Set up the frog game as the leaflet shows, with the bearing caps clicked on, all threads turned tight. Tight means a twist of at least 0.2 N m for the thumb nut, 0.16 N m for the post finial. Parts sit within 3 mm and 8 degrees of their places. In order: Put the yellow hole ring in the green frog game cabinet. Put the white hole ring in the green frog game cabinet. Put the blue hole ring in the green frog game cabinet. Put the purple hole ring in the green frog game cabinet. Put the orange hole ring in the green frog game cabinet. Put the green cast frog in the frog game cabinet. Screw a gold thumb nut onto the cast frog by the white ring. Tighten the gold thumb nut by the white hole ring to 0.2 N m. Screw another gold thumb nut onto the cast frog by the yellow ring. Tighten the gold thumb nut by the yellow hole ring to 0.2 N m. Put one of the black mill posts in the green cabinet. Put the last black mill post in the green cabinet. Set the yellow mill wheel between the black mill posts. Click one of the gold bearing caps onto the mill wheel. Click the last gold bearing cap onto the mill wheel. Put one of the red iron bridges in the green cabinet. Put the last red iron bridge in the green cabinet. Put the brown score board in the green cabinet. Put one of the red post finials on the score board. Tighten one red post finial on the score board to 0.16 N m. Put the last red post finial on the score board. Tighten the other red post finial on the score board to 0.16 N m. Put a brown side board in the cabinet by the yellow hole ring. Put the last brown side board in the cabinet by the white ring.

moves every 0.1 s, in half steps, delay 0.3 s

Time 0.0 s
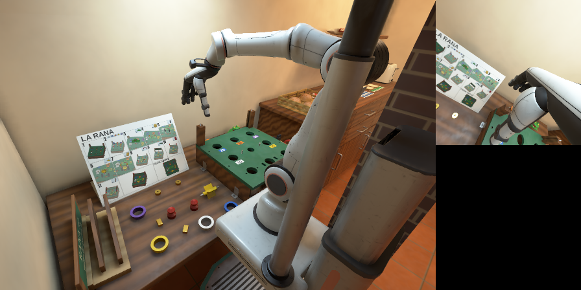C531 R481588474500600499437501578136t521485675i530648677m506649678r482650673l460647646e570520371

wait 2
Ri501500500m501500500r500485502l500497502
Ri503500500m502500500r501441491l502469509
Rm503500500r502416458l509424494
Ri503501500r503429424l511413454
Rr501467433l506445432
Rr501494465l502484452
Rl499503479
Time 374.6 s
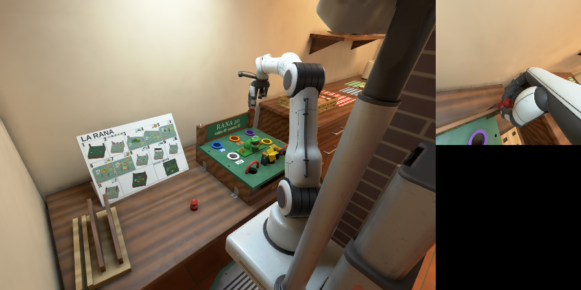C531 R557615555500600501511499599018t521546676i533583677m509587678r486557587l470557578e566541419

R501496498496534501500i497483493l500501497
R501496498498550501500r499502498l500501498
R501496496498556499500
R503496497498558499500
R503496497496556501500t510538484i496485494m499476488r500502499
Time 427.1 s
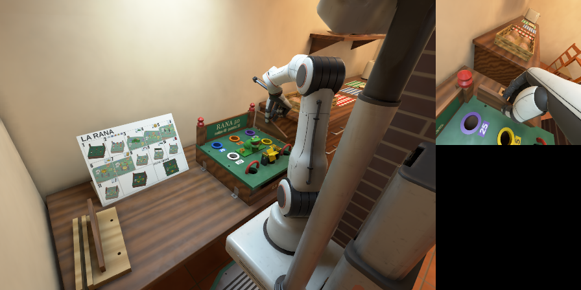C531 R579625530484598509579507561007t521553676i534581677m509581678r485561579l469559572e569534400

R499498496
hold
hold
hold
hold
Rm499487493
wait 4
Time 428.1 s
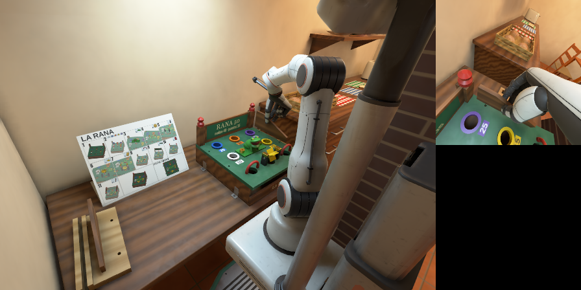C531 R579625530484598509579507561007t521553676i534581677m509581677r485561579l469559572e569534400

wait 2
R501498498499498502500
R501498498497496503500
R502500501497496503500
R500504500499498504500
R501508498499498504500
R501510498
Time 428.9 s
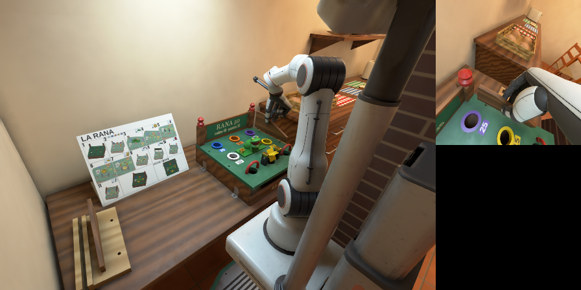C531 R579626530483598507578509562007t521553676i534581677m509581677r485561579l469559572e569534400

R501512498
R501508498
R501504498
hold
hold
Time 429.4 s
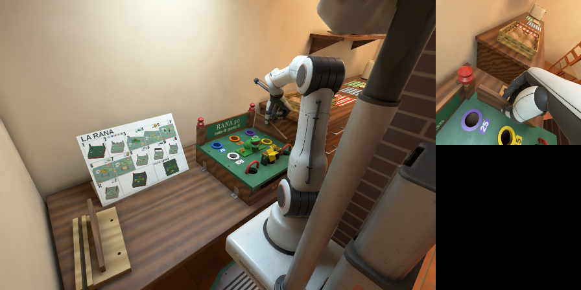C531 R579629530481598506577511563007t521553676i534581677m509581677r485561579l469559572e569534402

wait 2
R499500498
R501504498
R501508498
R501506498
R501502498
hold
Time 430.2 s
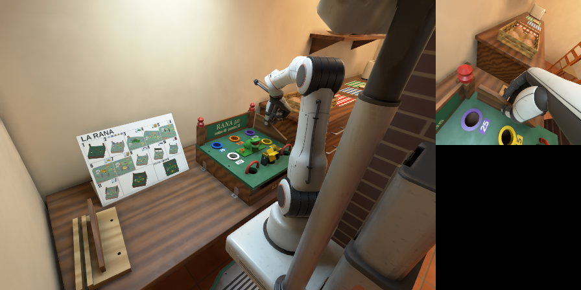C531 R579630530481598506577511563007t521553676i534581677m509581677r485561579l469559572e569534402

hold
Rt500509498i499496499m499494497
R499498498t500501500i500499500m500499500
R499496498t500499500i500501500m500501500
Rt500499500i500502500m500502500
R500494500t500499499i500503499m500502499
R500490500t500498500i500503500m500503500
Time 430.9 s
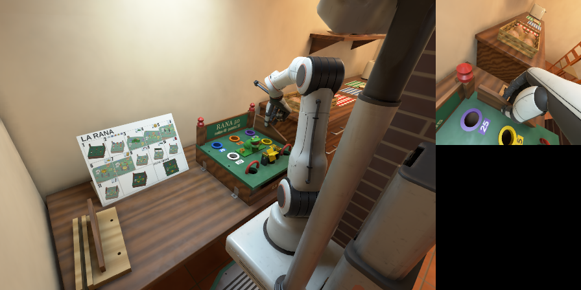C531 R579631530481598506577511563008t521551677i534581678m509581677r485561579l469559572e569534402

R501478498t500493499i500506500m500506500r500497504l501498505
R501464498t500494500r501496505l500498504
R497452497r500497510l501497508
R490452493500496500500r500499507l501499505
R472460481500488500500r500499505
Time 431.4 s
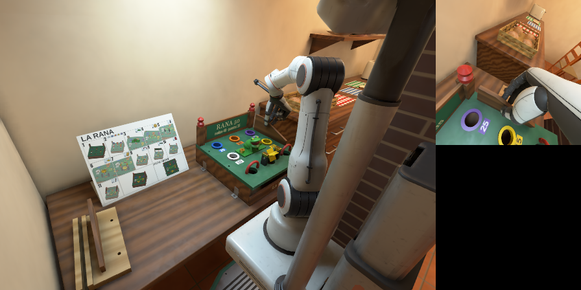C531 R579628530481598506577511563016t521548677i534586677m509586677r485561580l469559573e569534401

R453472469498480499500r500500503l500500502
R434488457499472498500r500500503l500500502
R423498451501466498500r500500503l500500502
R418506446501464498500l501500502
R417506443498464499500l501500502
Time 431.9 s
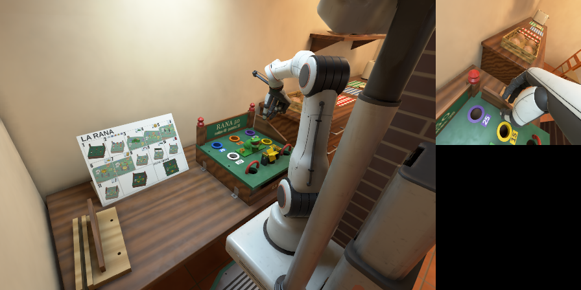C531 R573618526481598505571511569024t521544676i534589678m509589677r486557590l469556581e569532395

R419506444498466499500r500500501
R420508446500464500500l500499501
R421508444500464500500
R419508442500464500500
R420508440500464500500
